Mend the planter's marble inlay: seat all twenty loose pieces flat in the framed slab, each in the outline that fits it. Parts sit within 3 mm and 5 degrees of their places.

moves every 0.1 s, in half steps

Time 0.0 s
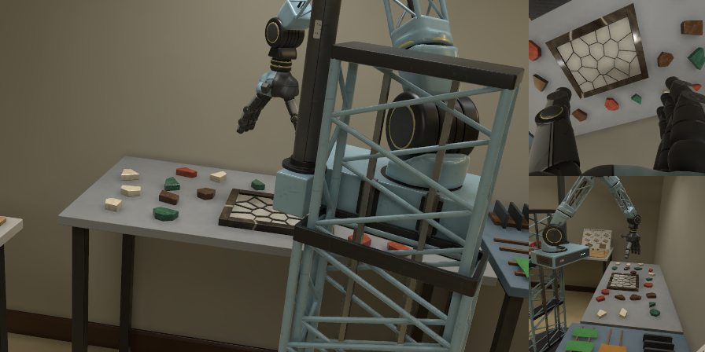C519 R518612671500600499412501547153t500408676i530590678m500590678r470590678e565461603

hold
Ri500503499r500503499
Ri500513494r500513494
Ri500520490r500520490
Ri500528482r500528482
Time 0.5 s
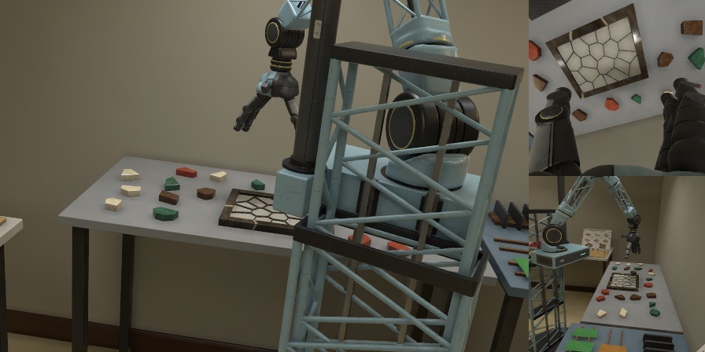C519 R518612671500600499412501547153t500408676i530605671m500590678r470605671e565461603

Ri500522485r500522485
Ri500515489r500515489
Ri500507494r500507494
hold
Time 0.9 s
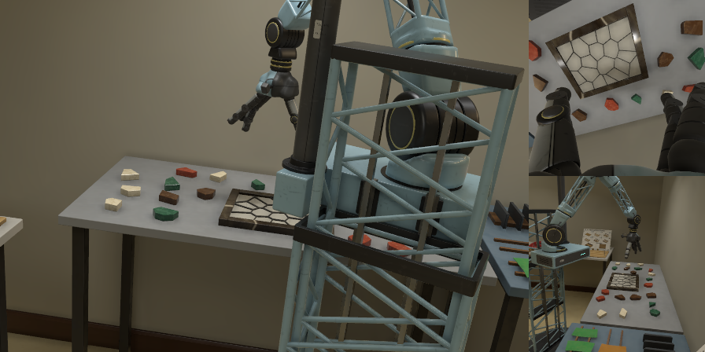C519 R518612671500600499412501547153t500407676i530623659m500590678r470623659e565461603

hold
R496502499t500504500m500497500
R487506496t500507500m500493500
R484508496t500510500m500490500
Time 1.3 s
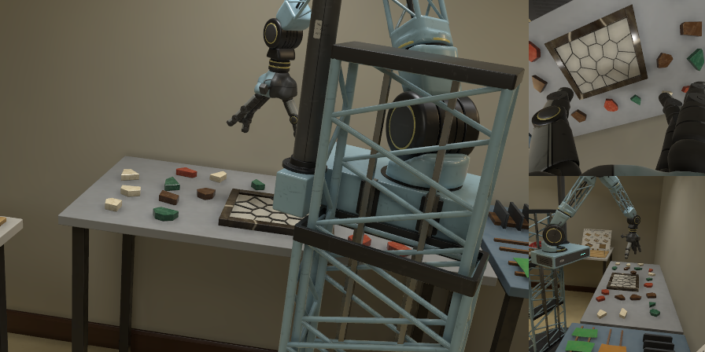C519 R516613670500600499412501547149t500413676i530621661m500585679r470621661e564462603

Rt500511500m500490500
R500500500t500510499m500490499
Rt500508499m500490499
Rt500506499m500489499
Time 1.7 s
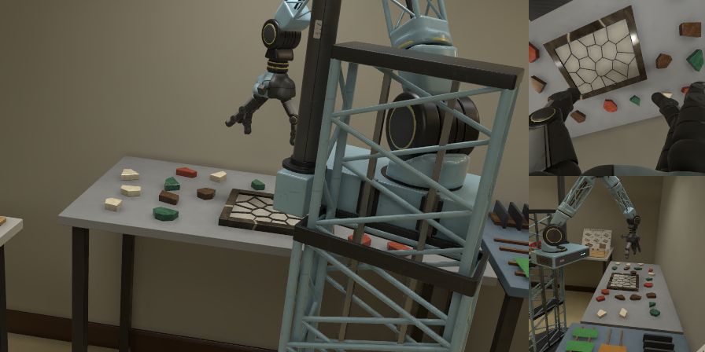C519 R516613670500600499412501547124t500424676i530621661m500571678r470621661e563462603

Rt500506500m500489500
Rt500507500m500489500
Rt500508500m500489500
Rt500508500m500489500 B500500501
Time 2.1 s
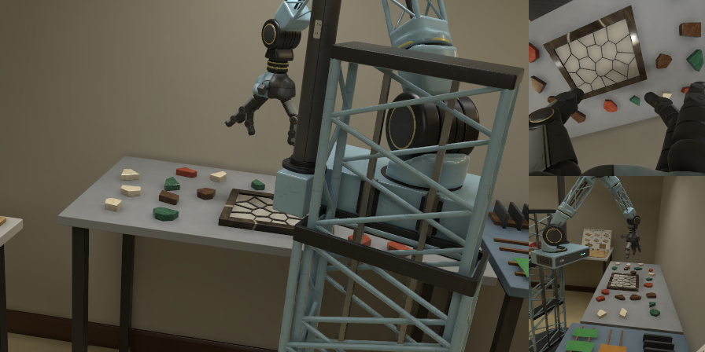C519 R516613670500600499412501547104t500431676i530621661m500558678r470621661e563462603

Rt500509500m500489500 B500500505
Rt500509500m500488500 B500500512
Rt500509500m500488500 B500500520
R499500499t500509500m500488500 B500500528
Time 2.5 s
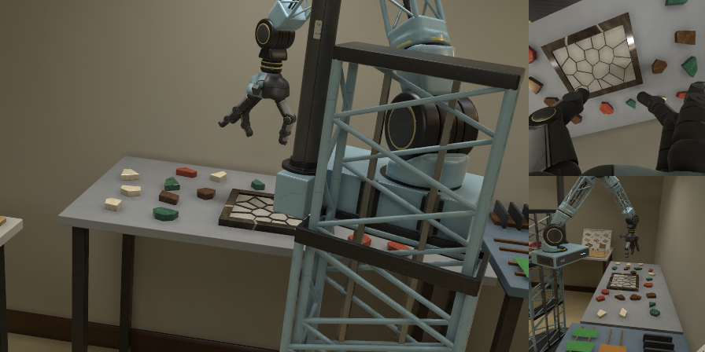C519 R510613668500600499410501544081t500440676i530621661m500544678r470621661e561462603

R499500499t500509500m500489500 B500500536
Rt500509500m500495500 B500500543
R499498499t500509500m500496500 B500500550
Rt500510500 B500500556
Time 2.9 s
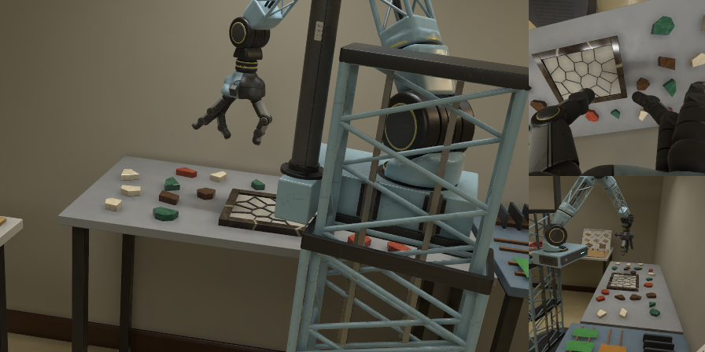C519 R492613657500600499405501531064t500450676i530621661m500537678r470621661e552462600

R499500499t500512500 B500500561
Rt500501500m500498500 B500500566
Rt500509498i500502498m500484496r500502498 B500500571
Rt500502500i500504496m500500501r500504496 B500500575
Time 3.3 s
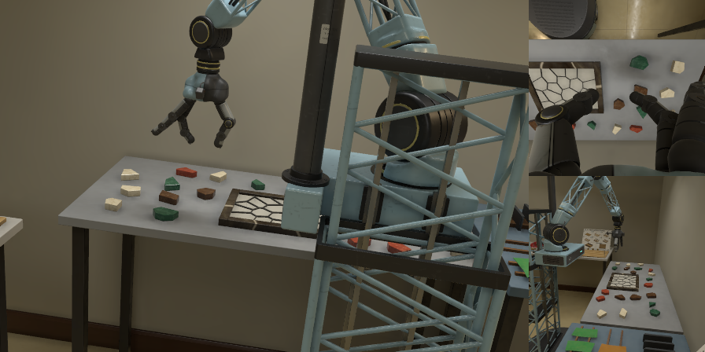C519 R471613640501600499401501515053t500457676i530620661m500533677r470620661e538462593

R500498497t500505500m500503501 B500500578
Ri500503497r500503497 B500500580
Ri500503497r500503497 B500500582
Ri500503497r500503497 B500500582
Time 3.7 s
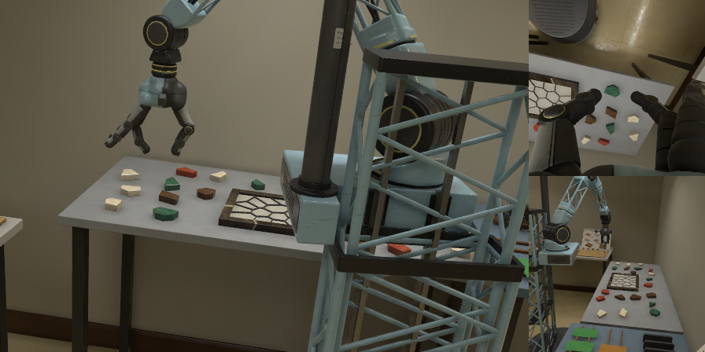C519 R447613611501600500400501492051t500461676i530619662m500535678r470619662e523462581

Rt500501500i500503497r500503497 B500500582
Ri500503497r500503497 B500500581
Ri500503497r500503497 B500500580
B500500578
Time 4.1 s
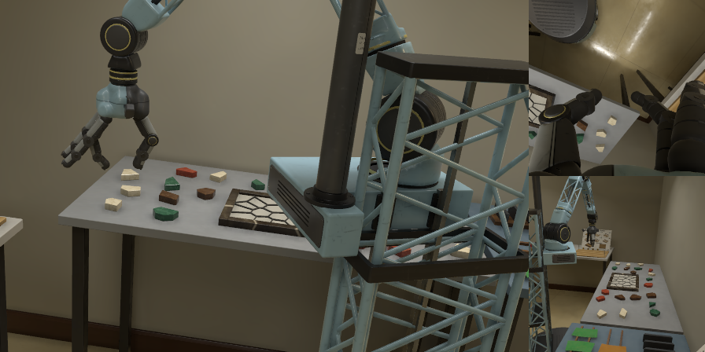C519 R429613573501600500406501466050t500462676i530616665m500535678r470616665e512462566

Ri500505496r500505496 B500500575
Ri500506495r500506495 B500500570
B500500566
R500500503i500505496r500505496 B500500561
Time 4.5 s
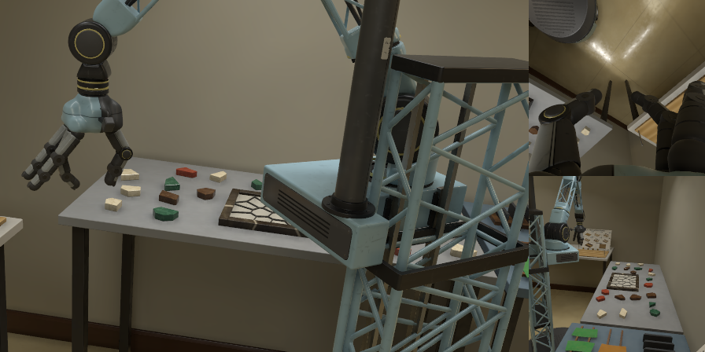C519 R422613542501600500415501448050t500462676i530618663m500535678r470618663e505462551

Ri500505496r500505496 B500500555
Ri500505496r500505496 B500500548
Ri500503497r500503497 B500500542
R501500501 B500500535
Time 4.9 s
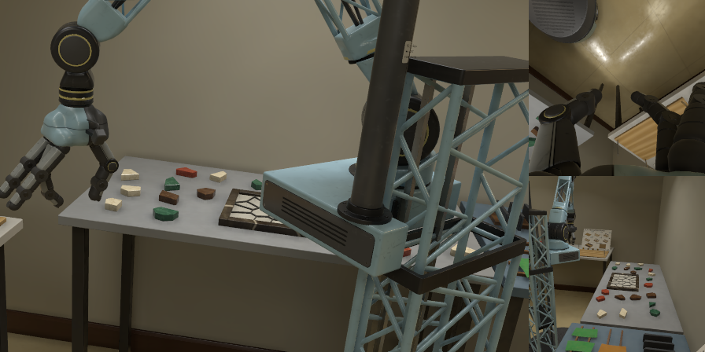C519 R421613523501600500422501438050t500462676i530623659m500535678r470623659e502462540

Ri500502498r500502498 B500500528
B500500520
R500498503 B500500512
R501498504 B502500504
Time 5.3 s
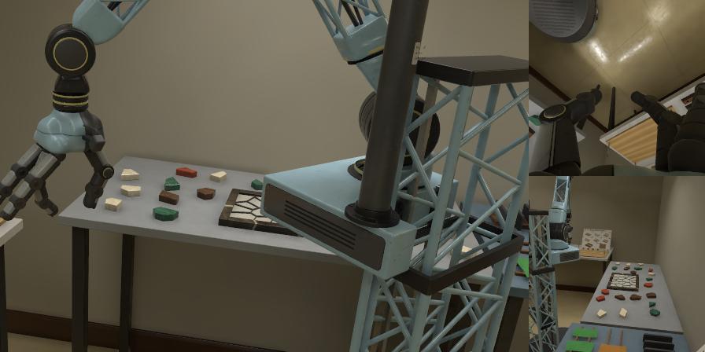C519 R422613512501600500426501433050t500462676i530625657m500535678r470625657e501462535

B512500500
R500500503 B526500499
B536500500
B535500500
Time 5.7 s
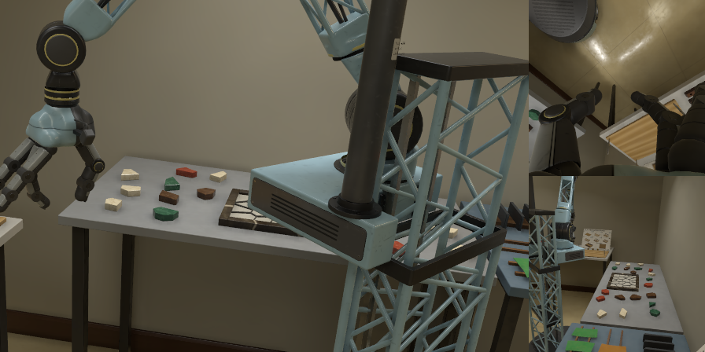C519 R414613521501600500426501433050t500462676i530625657m500535678r470625657e495462541

B523500500
hold
hold
hold
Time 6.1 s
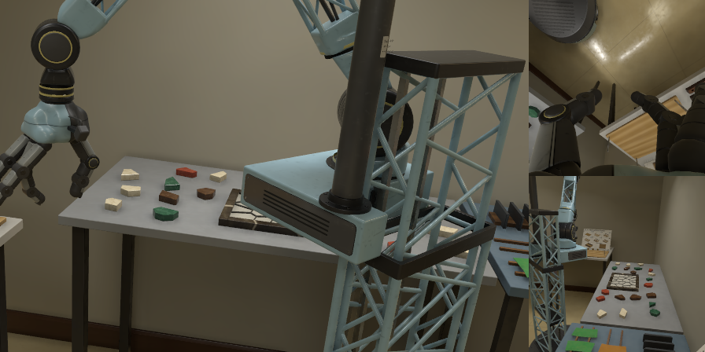C519 R412613524501600500426501433050t500462676i530625657m500535678r470625657e491462546

hold
hold
hold
hold
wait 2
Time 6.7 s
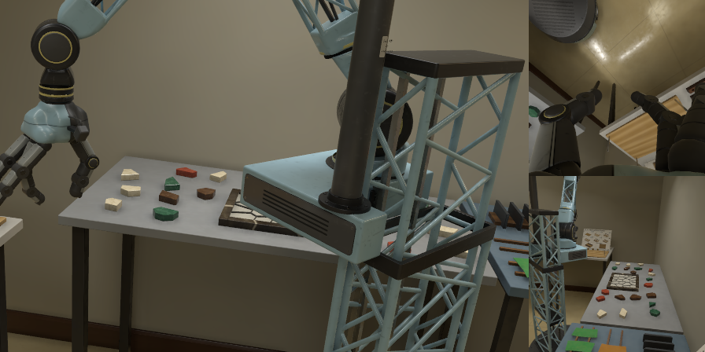C519 R412613524501600500426501433050t500462676i530625657m500535678r470625657e491462546

hold
Re494496500
R500502500e490490499
Re484488499
Re482486499
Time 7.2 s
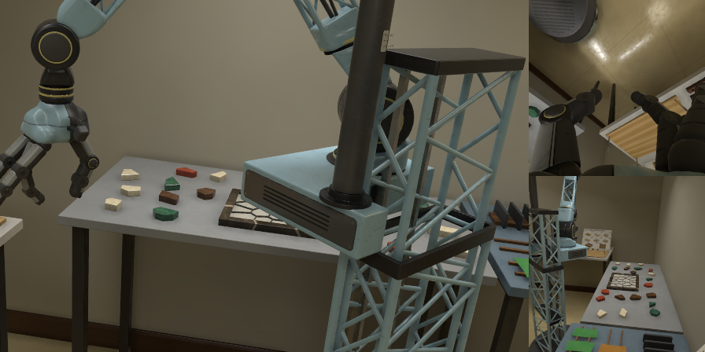C519 R412613524501600500426501433050t500462676i530625657m500535678r470625657e489460546

Re480482497
Re479480496
Re476478496
Re475478497
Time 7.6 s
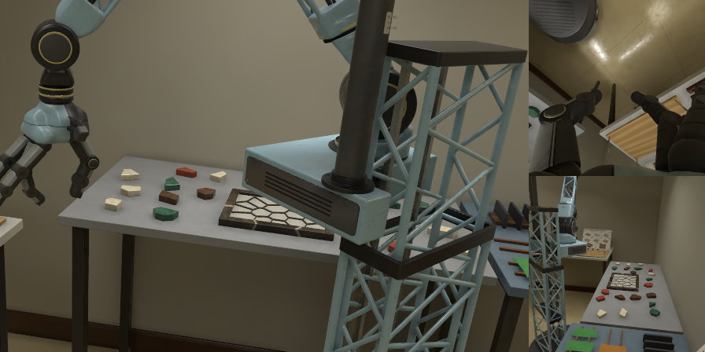C519 R412613524501600500426501433050t500462676i530625657m500535678r470625657e485456545

Re475478497
Re473480496
Re475478494
Re475478494
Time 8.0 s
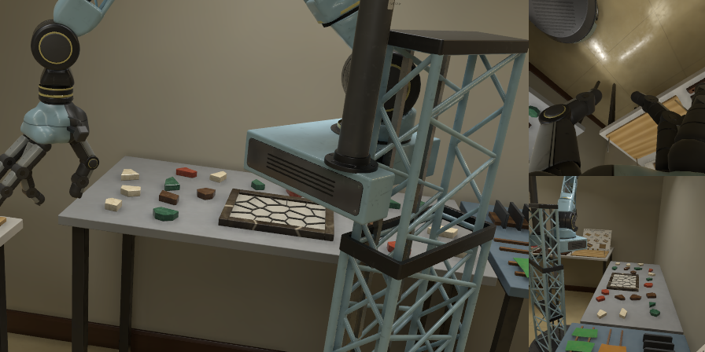C519 R412613524501600500426501433050t500462676i530625657m500535678r470625657e479452544

Re475480494
Re476480496
Re479482496
R500498500e482486496
